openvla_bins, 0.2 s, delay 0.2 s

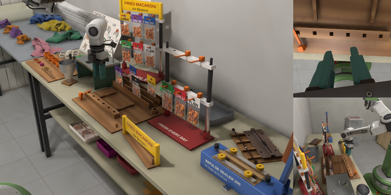R -222 -107 1752, 2 89 46, 75 29 -60, 30. Base. Camera 882, -2 -89 -46

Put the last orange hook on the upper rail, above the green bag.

101 140 154 127 126 127 81 128 128 128
